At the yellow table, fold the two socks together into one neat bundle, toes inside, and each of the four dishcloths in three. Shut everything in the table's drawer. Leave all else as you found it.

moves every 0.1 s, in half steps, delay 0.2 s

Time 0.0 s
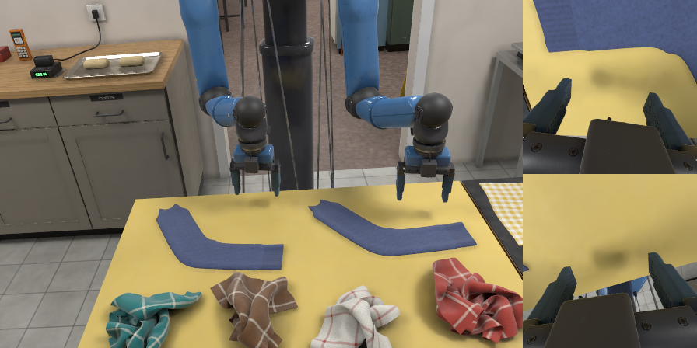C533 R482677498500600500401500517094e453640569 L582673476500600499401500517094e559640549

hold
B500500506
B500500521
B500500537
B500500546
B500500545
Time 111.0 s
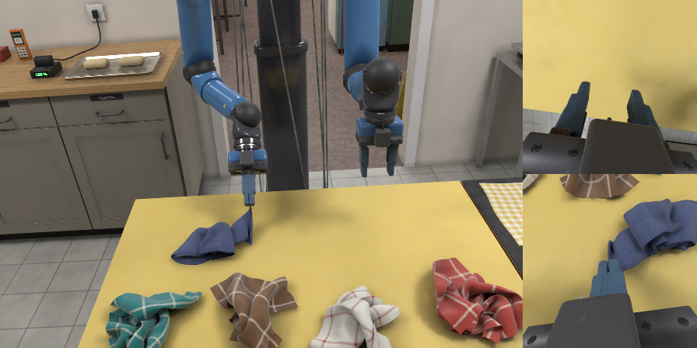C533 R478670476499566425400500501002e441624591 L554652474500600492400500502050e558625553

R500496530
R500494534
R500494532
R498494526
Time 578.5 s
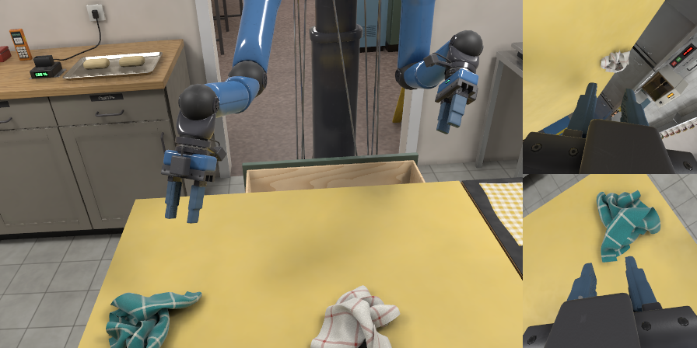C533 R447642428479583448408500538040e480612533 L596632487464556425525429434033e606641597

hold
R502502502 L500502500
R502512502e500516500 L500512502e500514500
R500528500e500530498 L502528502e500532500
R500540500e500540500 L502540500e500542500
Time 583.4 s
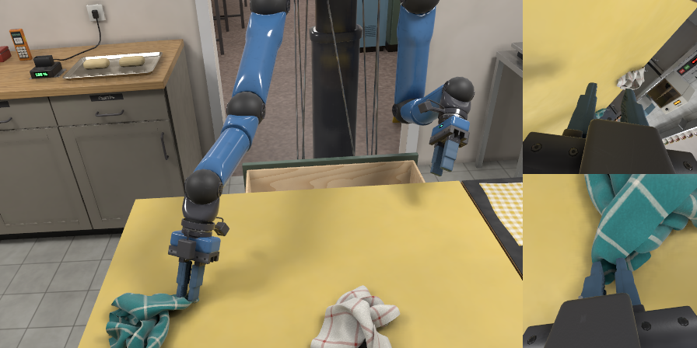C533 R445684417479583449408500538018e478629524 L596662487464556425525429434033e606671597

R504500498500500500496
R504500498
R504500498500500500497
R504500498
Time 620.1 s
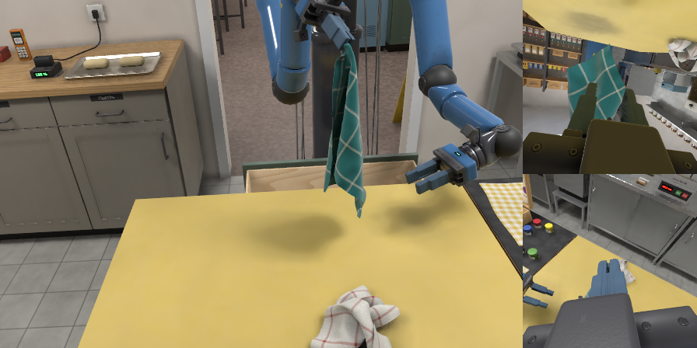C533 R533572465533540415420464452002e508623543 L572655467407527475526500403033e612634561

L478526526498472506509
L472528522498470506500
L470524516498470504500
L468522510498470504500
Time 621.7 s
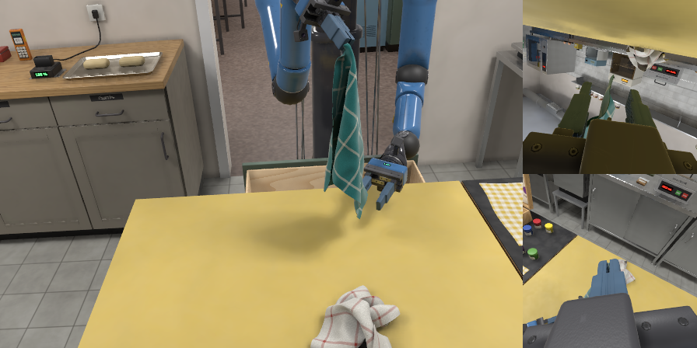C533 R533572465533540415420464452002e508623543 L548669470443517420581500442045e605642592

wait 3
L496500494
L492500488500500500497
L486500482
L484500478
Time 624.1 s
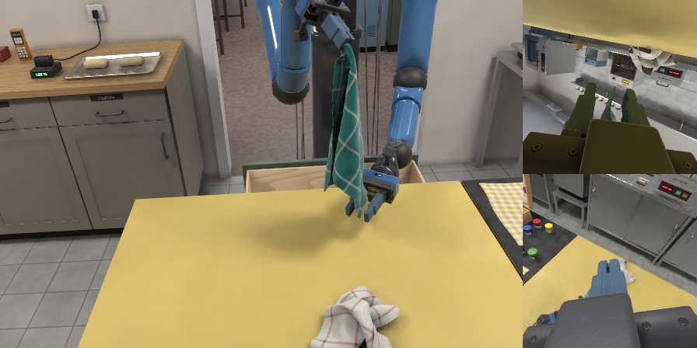C533 R533572465533540415420464452002e508623543 L540669459443517420581500442027e600640579

hold
L500498500500500500492
hold
hold
L500500502500500500492
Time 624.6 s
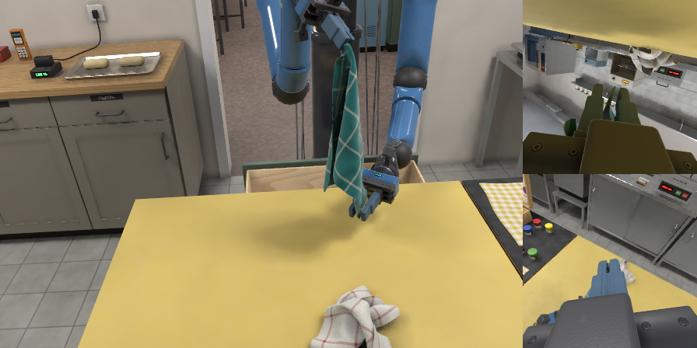C533 R533572465533540415420464452002e508623543 L540669459443517420581500442019e600640579

hold
L500500500500500500495
hold
hold
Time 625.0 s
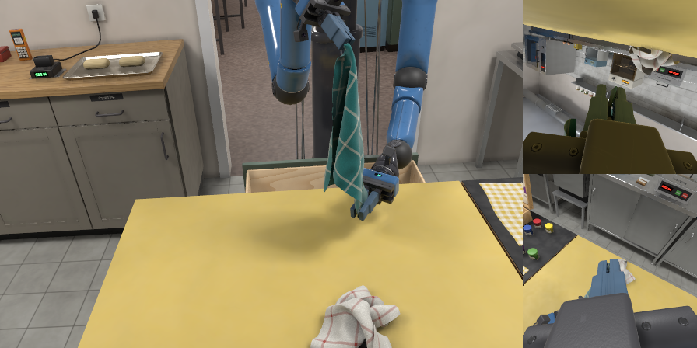C533 R533572465533540415420464452002e508623543 L540669459443517420581500442006e600640579

hold
hold
hold
hold
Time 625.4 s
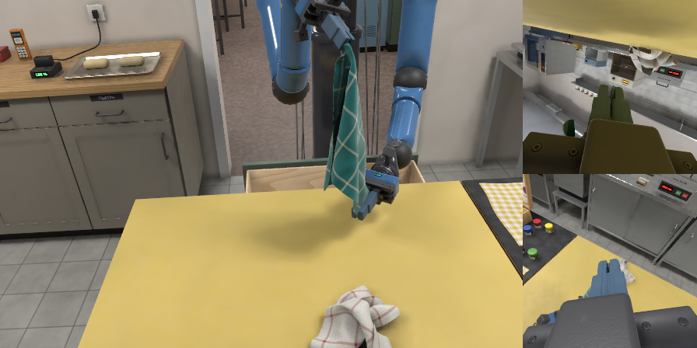C533 R533572465533540415420464452002e508623543 L540669459443517420581500442006e600640579

hold
hold
hold
hold
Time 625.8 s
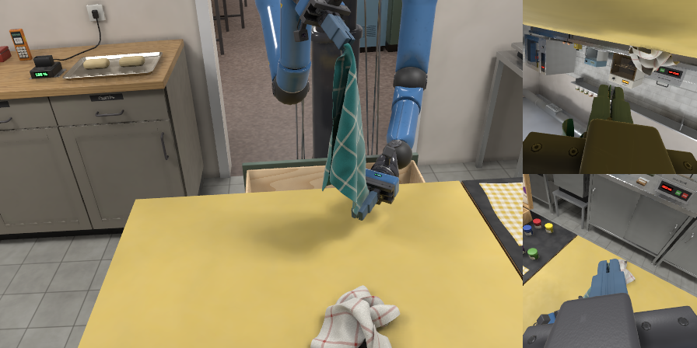C533 R533572465533540415420464452002e508623543 L540669459443517420581500442006e600640579

hold
hold
hold
hold
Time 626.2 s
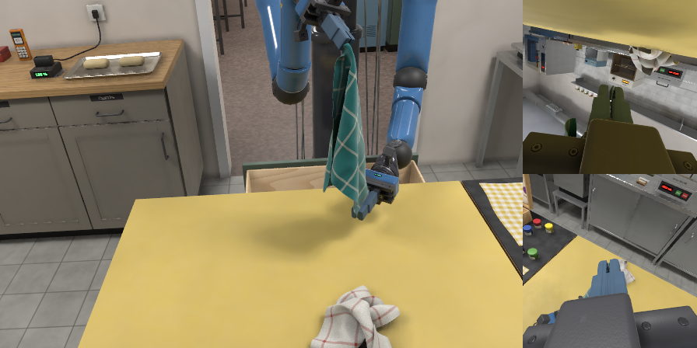C533 R533572465533540415420464452002e508623543 L540669459443517420581500442006e600640579

hold
hold
hold
hold
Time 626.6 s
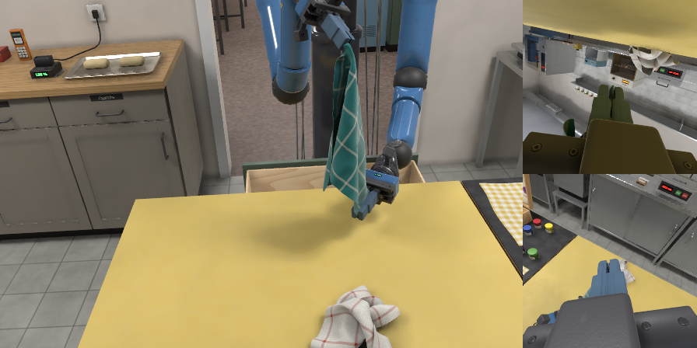C533 R533572465533540415420464452002e508623543 L540669459443517420581500442006e600640579

hold
hold
hold
hold
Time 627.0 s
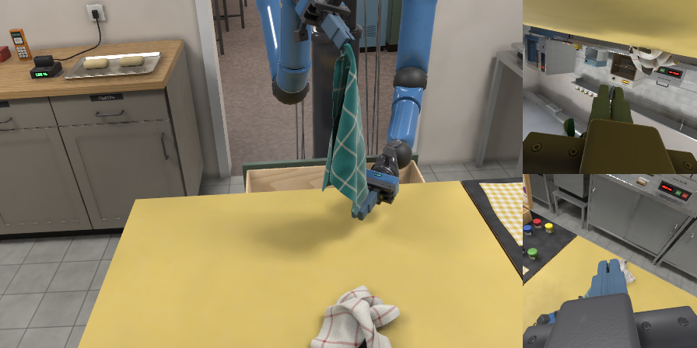C533 R533572465533540415420464452002e508623543 L540669459443517420581500442006e600640579

hold
hold
hold
hold
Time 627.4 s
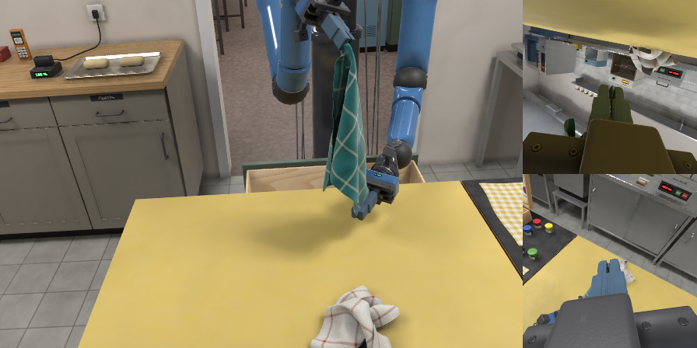C533 R533572465533540415420464452002e508623543 L540669459443517420581500442006e600640579

hold
hold
hold
hold
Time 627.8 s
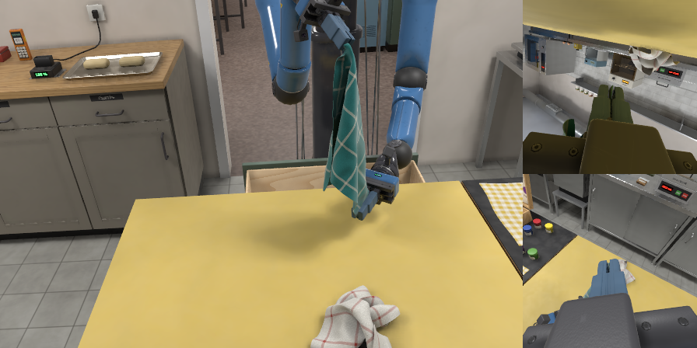C533 R533572465533540415420464452002e508623543 L540669459443517420581500442006e600640579

hold
hold
hold
hold
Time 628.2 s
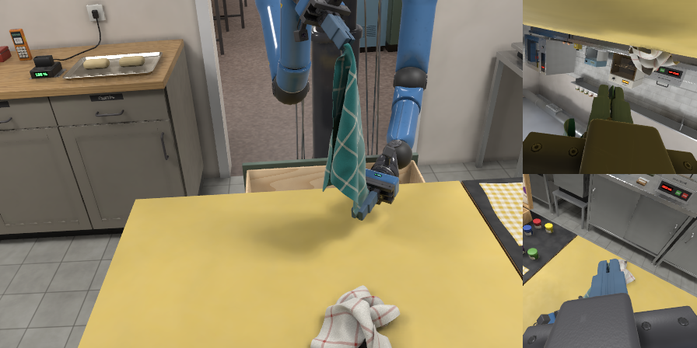C533 R533572465533540415420464452002e508623543 L540669459443517420581500442006e600640579

hold
hold
hold
hold
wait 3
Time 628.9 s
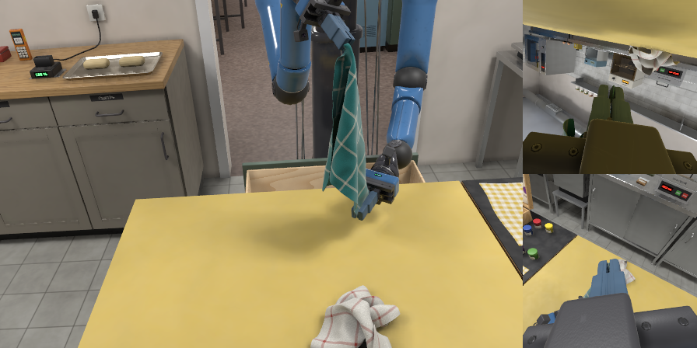C533 R533572465533540415420464452002e508623543 L540669459443517420581500442006e600640579

hold
hold
hold
hold
hold
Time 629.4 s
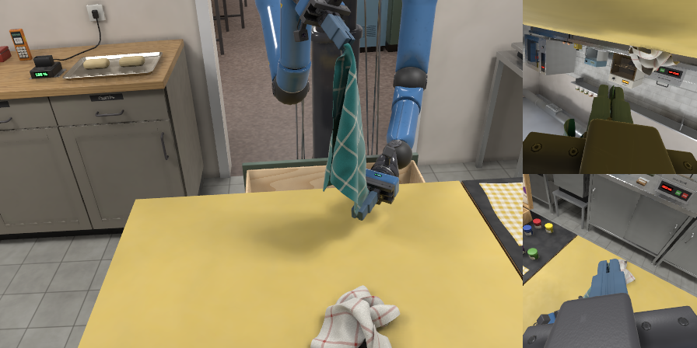C533 R533572465533540415420464452002e508623543 L540669459443517420581500442006e600640579

hold
hold
hold
hold
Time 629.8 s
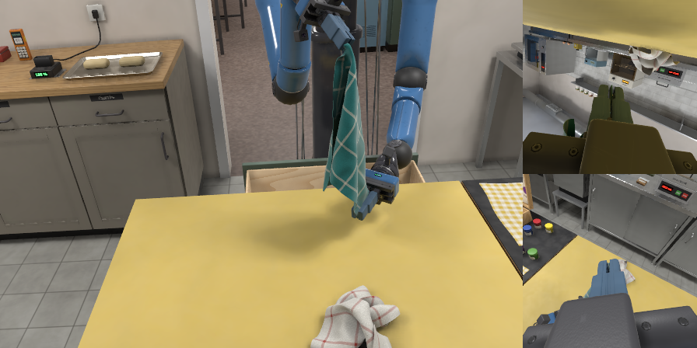C533 R533572465533540415420464452002e508623543 L540669459443517420581500442006e600640579

hold
hold
hold
hold
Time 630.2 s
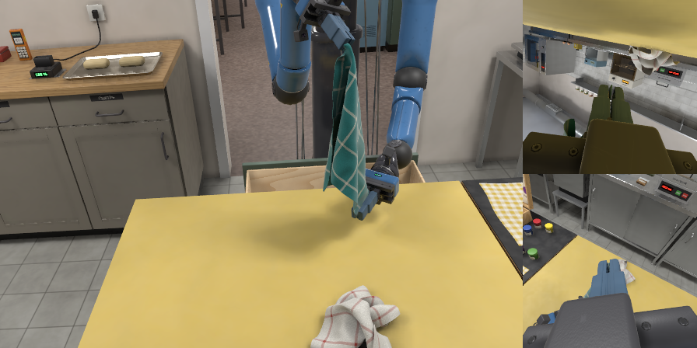C533 R533572465533540415420464452002e508623543 L540669459443517420581500442006e600640579

hold
hold
hold
hold
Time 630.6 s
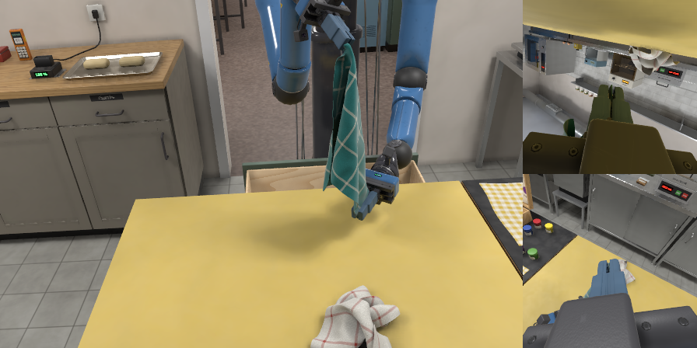C533 R533572465533540415420464452002e508623543 L540669459443517420581500442006e600640579

L502498500
R496500500500498506500 L512496500500500492500
R492504502500498512500 L524494502498500484500
R486508502500496516500 L538490502498502478500
R484512502500496520500 L546486502498502472500
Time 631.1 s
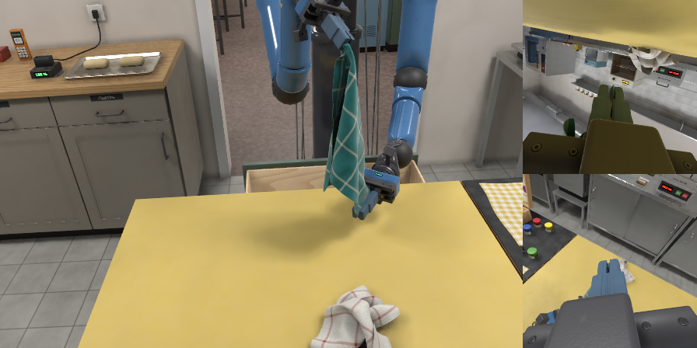C533 R533572465533541415421463451002e508622543 L541669459443519420581498442006e600640580

R482516502500496522500 L550482502498502468500
R482518504498496522500 L550480502498502468500
R482520504498496522500 L550478502498502468500
R484522502500496522500 L550476502498502468500
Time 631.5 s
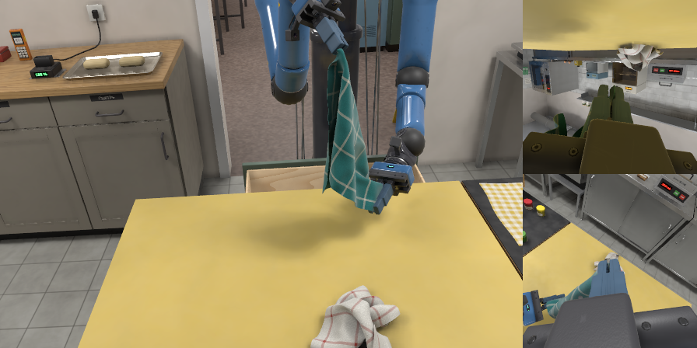C533 R529575466529546416430450449002e507623543 L552665459447530420577478441006e603641584

R484526502500496522500 L550474502498502468500
R484528502500494522500 L550472502498502468500
R482528502500494522500 L548472502498502468500
R482528502500496522500 L548470504498502468500
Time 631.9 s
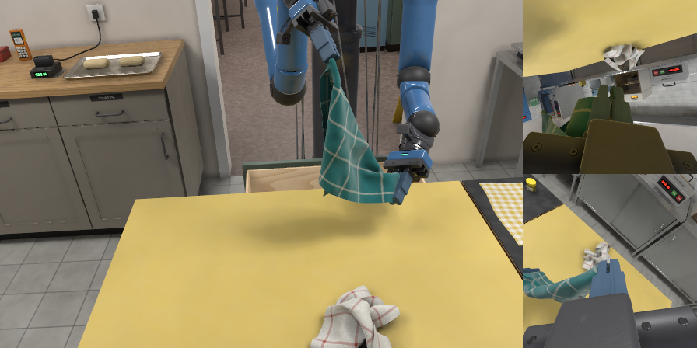C533 R526580466524550417440440447002e507624545 L562661460454539421570461440006e604641585

R484530502500496522500 L548468504498504470500
R486532502498496522500 L548468504498502470500
R486534502498496522500 L548464504496502468500
R484538504500496522500 L548462506496502468500
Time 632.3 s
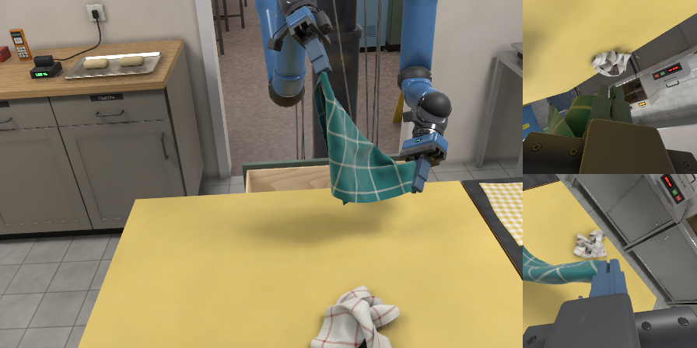C533 R522586466519554418453431445002e506627549 L573654460462548421557445439006e605641585

R484542504500494522500 L546458506498502468500
R484544502498494522500 L546456508498502468500
R484550502498496522500 L546452508498502468500
R486552502500496522500 L546450508498502468500
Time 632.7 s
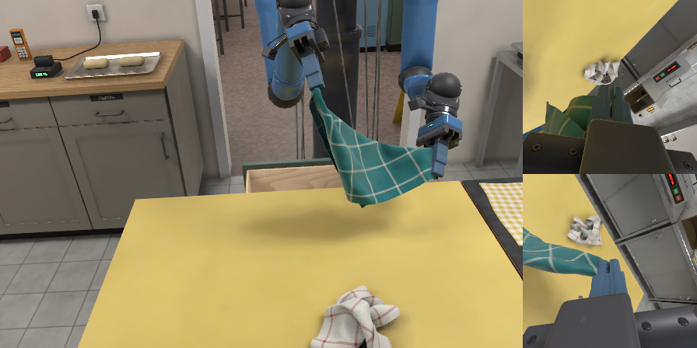C533 R518596467512556418469424443002e504632558 L585645462475554420538430440006e605641583

R486556502500496522500 L546448510498502468500
R484558502500496522500 L546448512498502468500
R484560504500496522500 L546444512498502470500
R486560504498496522500 L544442510498502470500
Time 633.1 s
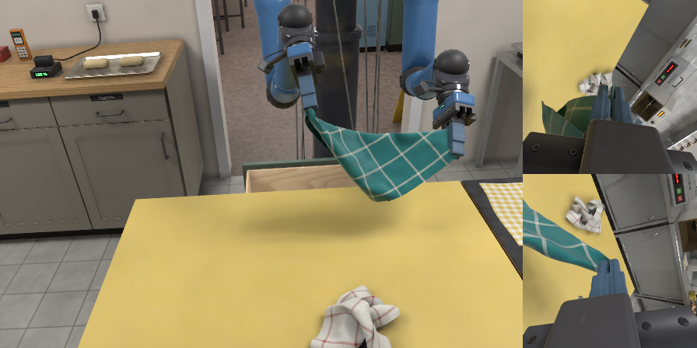C533 R515609467505557418485420443002e503636568 L595634464488557419519421441006e605640580

R490548502498496518500 L534454508498502476500
R492532502500496512500 L524468506500502484500
R496518500 L514484504500500490500
hold
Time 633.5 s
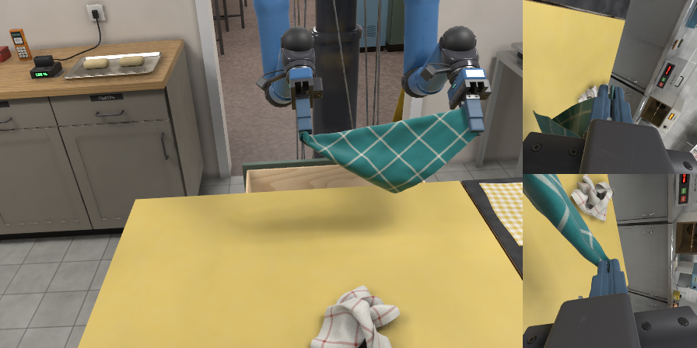C533 R512619468500557418497418443002e502639575 L603623466497557418503418443006e606639576

hold
hold
R500498502
hold
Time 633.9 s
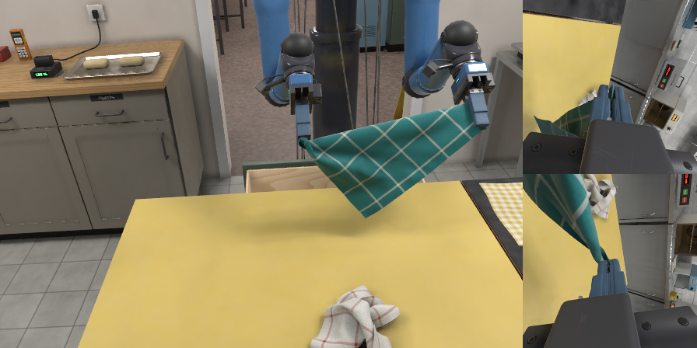C533 R512622468499557418500418443002e502639576 L605621466499557418499418443006e606639576

hold
hold
hold
hold
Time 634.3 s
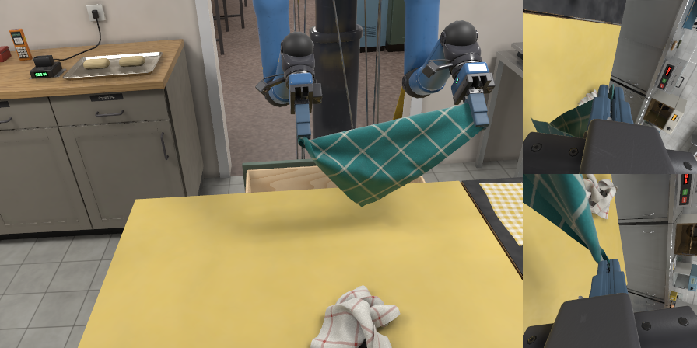C533 R512622468499557418500418443002e502639577 L605621466499557418500418443006e606639576

hold
hold
hold
hold
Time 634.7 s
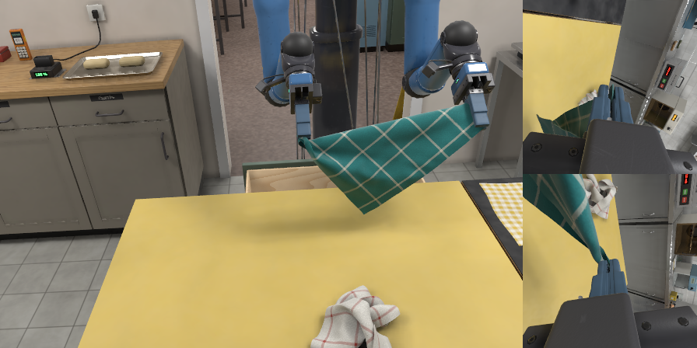C533 R512622468499557418500418443002e502639577 L605621466499557418500418443006e606639576

hold
hold
hold
hold
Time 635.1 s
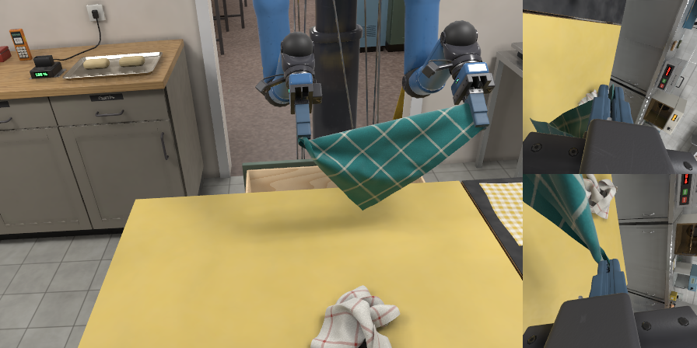C533 R512622468499557418500418443002e502639577 L605621466499557418500418443006e606639576

hold
hold
R502506484 L502506484502500500500
R506514466502500500500 L506516466
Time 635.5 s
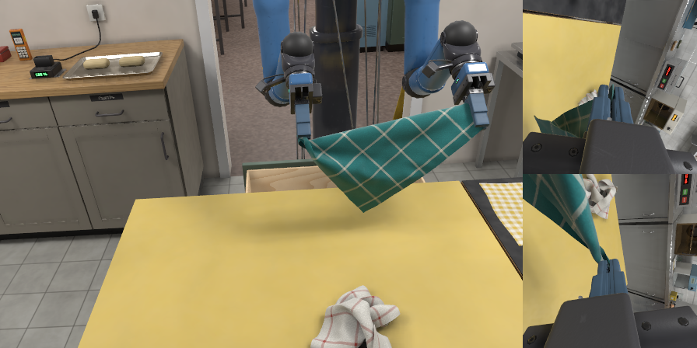C533 R512622468499557418500418443002e502639577 L605621466499557418500418443006e606639576

R510522452504500500500 L510524452504500500500
R512530448504500500500 L512530450
R512534458504500500500 L510532458504500500500
R508532472504500502500 L508532472504500500500
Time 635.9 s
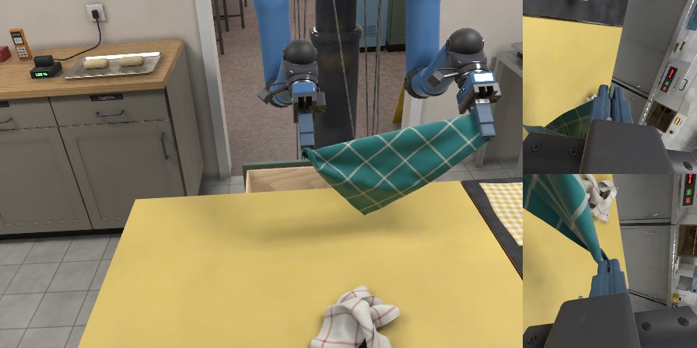C533 R513625460499559419500419441002e503638572 L606625458500559419500419441006e606638571

R504532488504500502500 L506532488504500500500
R502536502 L502536504
R502538520502500498500 L500538520502500500500
R500540534 L500540534
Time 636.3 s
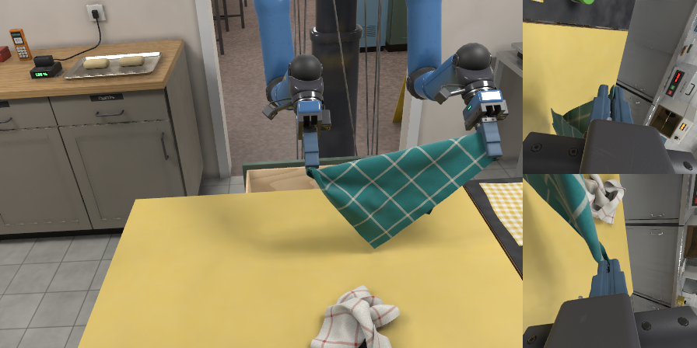C533 R515634454499562421500421438002e503637570 L608634453500562421500421438006e607637569

R500542546502500500500 L500542546502500500500
R500544556 L500544556
R500544564502500500500 L500542562502500500500
R498544566504500500500 L500544566
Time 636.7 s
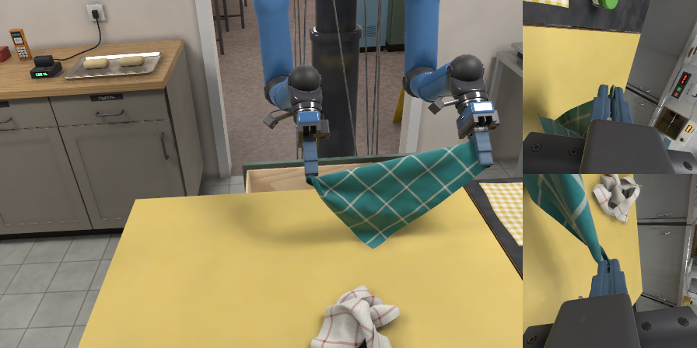C533 R515643462499563422499422437002e502639578 L608643461500563422500422437006e607640577

R498544564 L500544566502500500500
R500544562 L500544562
R500544558 L500544558
R500542554 L500544556
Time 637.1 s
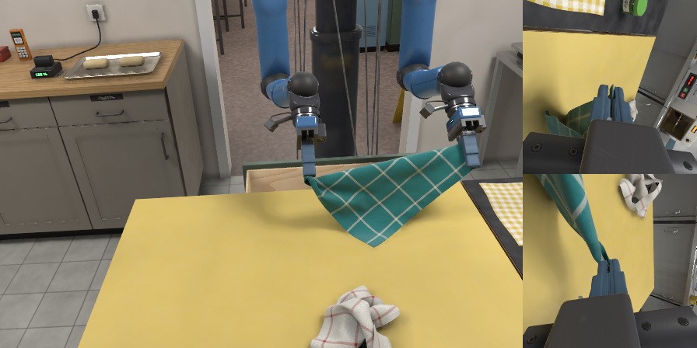C533 R515654478499564423499423436002e499642597 L608654477500564423500423436006e606642598

R500542554 L498544554
R500544556 L498542554
R500542554 L500540554
R500540552 L500540552
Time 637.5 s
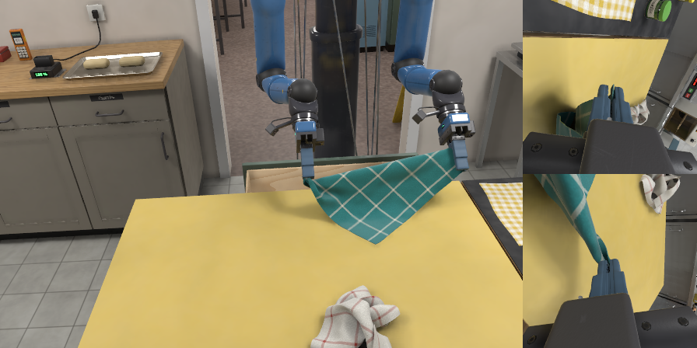C533 R515664491499564423499423436002e495641612 L608664489500564423500423436006e606640613

R500538548 L500538548
R500534544 L500534544
R500532540502498500500 L500532540502500500500
R500532536 L500532538504500500500
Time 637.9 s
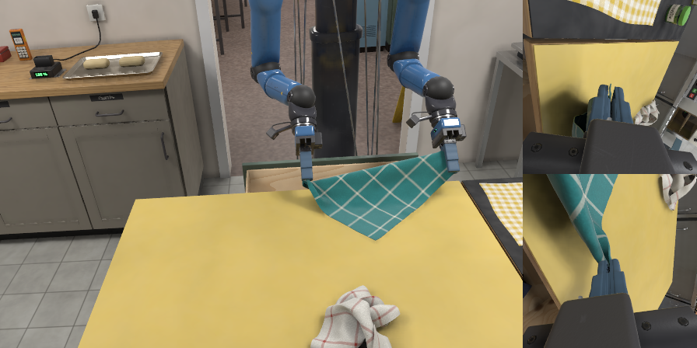C533 R515672502499564423499423436002e490638622 L608672500500564423500423436006e605637625

R500528534504500500500 L500528536504500500500
R500524532 L500524532504500500500
R498520524504500502500 L500520524
R500512514 L500512516502500500500
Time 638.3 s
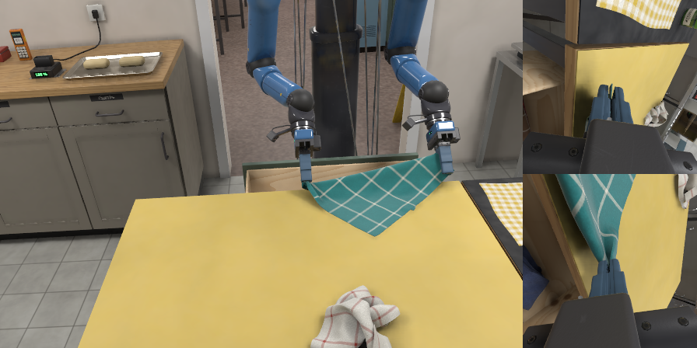C533 R515678508500566424500424434002e488636627 L608678507500566425500425434006e605635630

R500506508502500500500 L500506508
hold
hold
hold
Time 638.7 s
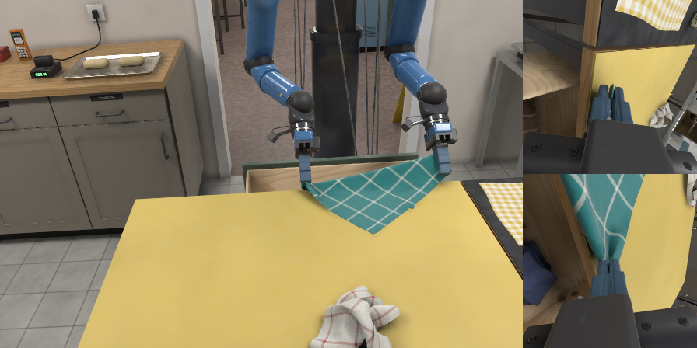C533 R515680512499567426500426433002e486635629 L608680510500567426500426433006e604634633

L500498496
L500498494500500500510
L500498494
L500496494502500500520
L502494494
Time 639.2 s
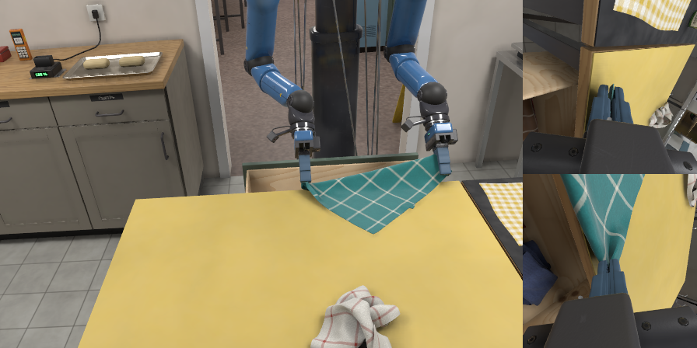C533 R515680511499567426500426433002e486635629 L608680509500567426500426433006e605635632

L502492496502500500512
L502490498504500500500
L502488500504500500503
L504486502504500500500
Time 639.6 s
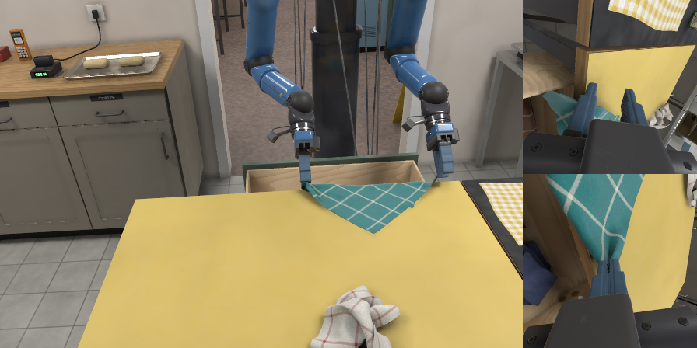C533 R515680511499567426500426433002e486635629 L608678508500568427500427432037e604635631

L510484506504500500500
L516478514504500500500
L522472522506500500500
L522470522506500500500
